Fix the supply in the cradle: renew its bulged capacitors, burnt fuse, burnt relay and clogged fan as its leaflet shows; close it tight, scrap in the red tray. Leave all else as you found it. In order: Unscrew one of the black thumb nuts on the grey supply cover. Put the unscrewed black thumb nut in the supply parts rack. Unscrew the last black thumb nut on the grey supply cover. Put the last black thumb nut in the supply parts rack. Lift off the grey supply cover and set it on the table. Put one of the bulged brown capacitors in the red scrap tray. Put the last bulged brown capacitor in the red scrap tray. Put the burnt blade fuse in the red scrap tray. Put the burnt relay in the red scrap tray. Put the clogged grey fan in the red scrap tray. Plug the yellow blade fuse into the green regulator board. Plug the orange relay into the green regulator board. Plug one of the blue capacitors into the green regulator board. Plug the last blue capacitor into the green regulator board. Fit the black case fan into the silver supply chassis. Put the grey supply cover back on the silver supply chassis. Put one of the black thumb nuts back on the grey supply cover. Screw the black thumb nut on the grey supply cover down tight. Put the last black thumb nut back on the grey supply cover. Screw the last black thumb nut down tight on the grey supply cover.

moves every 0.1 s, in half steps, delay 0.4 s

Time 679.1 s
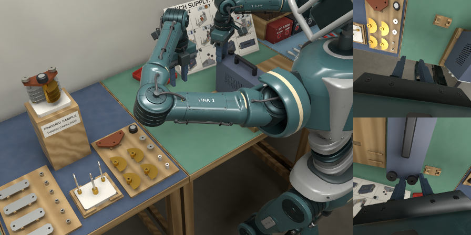C542 R530708562498600499461499408035e605662575 L490688499500600500582500557034e476650428

R500500500500440500500
R500500500500440500500
R500500500500440500500
R500500500500438500500
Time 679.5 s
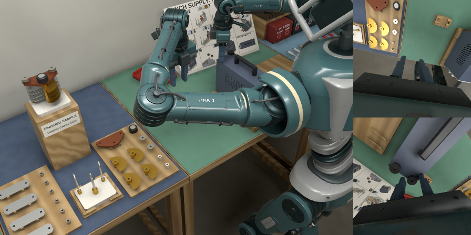C542 R530708562499600499507499400035e604662574 L490688499500600500582500557034e476650428

R502500501500438500500
R502500501500450500500
R500500500500474500500
hold
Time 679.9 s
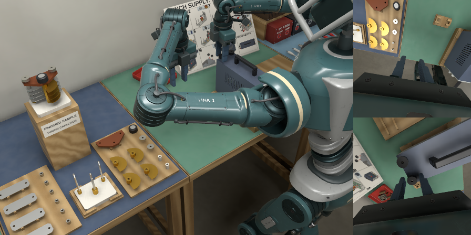C542 R530708562499600498551499414035e604662574 L490688499500600500582500557034e476650428

hold
R500500500500500500500
hold
hold
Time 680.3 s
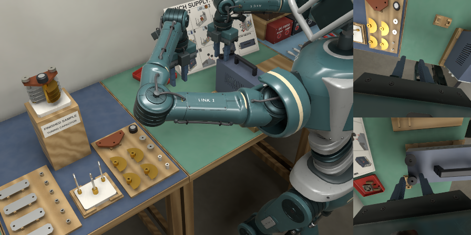C542 R530708562500600498570499428035e604662574 L490688499500600500582500557034e476650428

hold
R500500500500500500496
hold
R500500500500500500496
hold
R500500500500500500496
hold
R500500500500500500496
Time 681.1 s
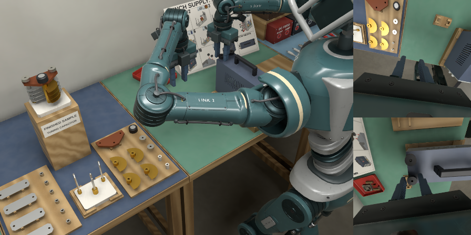C542 R530708562500600498570499428027e604662574 L490688499500600500582500557034e476650428

hold
R500500500500500500496
hold
R500500500500500500505
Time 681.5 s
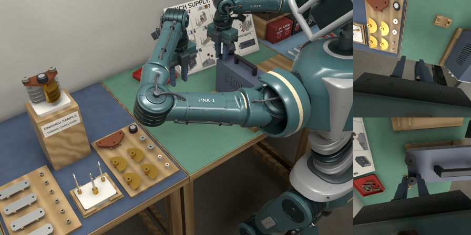C542 R530708562500600498570499428022e604662574 L490688499500600500582500557034e476650428

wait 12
R500500500500512500500
R500500500500544500500
R500500500500568500500
R500500500500576500500
R500500500500578500500
R500500500500580500500
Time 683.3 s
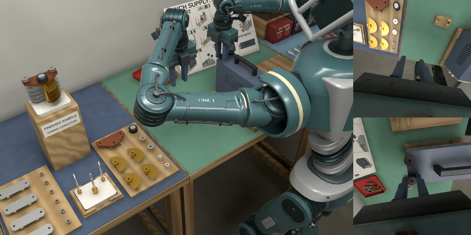C542 R530708562500600498558499419022e604662574 L490688499500600500582500557034e476650428

R500500500500578500500
R500500500500578500500
R500500500500578500500
R500500500498578499500
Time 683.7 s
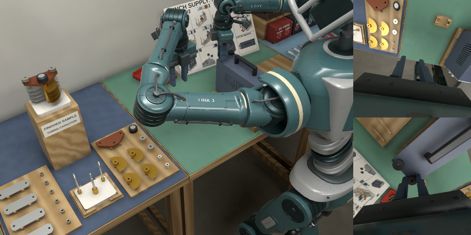C542 R530708562499600499503499400022e605662574 L490688499500600500582500557034e476650428

R500500500498578499500
R500500500500580500500
R500500500500580500500
R500500500500578500500
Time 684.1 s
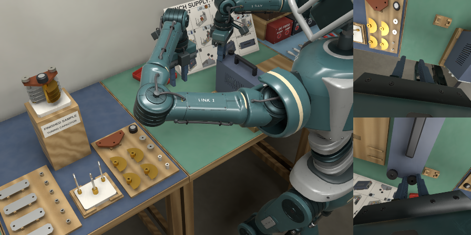C542 R530708562498600499447499415022e605662575 L490688499500600500582500557034e476650428

R500500500500578500500
R500500500500578500500
R500500500498578499500
R500500500498578499500
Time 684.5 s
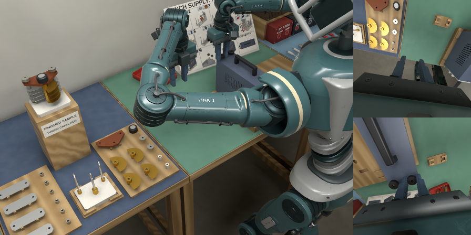C542 R530708562498600500408499461022e605661574 L490688499500600500582500557034e476650428

R500500500500578500500
R500500500500578500500
R500500500500578500500
R500500500500566500500
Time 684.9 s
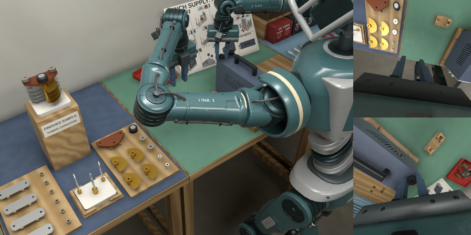C542 R530708562499600501402499519022e605661574 L490688499500600500582500557034e476650428

R500500500500536500500
hold
hold
R500500500500500500515
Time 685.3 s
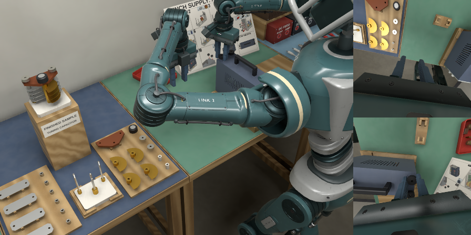C542 R531708562500600501427499568022e604660574 L490688499500600500582500557034e476650428

R500500500500500500513
hold
hold
hold
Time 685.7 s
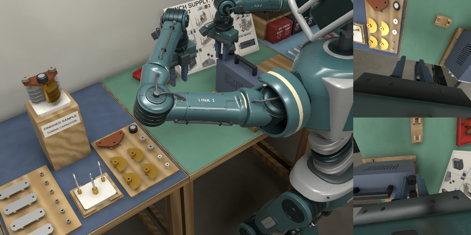C542 R531708562500600501430499572027e604660574 L490688499500600500582500557034e476650428

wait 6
R500500500500490500500
R500500500500466500500
R500500500500448500500
R500500500500440500500
R500500500500438500500
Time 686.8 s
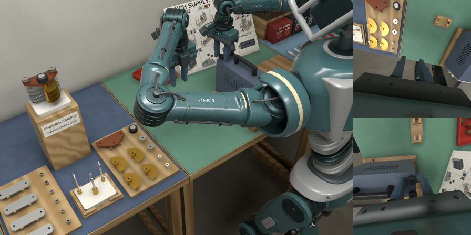C542 R531708562500600501430499571035e604660574 L490688499500600500582500557034e476650428

R500500500502440501500
R500500500502440501500
R498500499500440500500
R497500501500440500500
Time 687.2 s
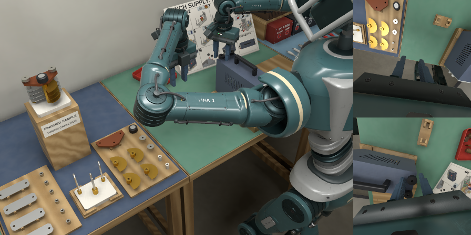C542 R531708562499600501408499538035e605661574 L490688499500600500582500557034e476650428

R498500499500438500500
R500500500500438500500
R500500500500440500500
R500500500500440500500
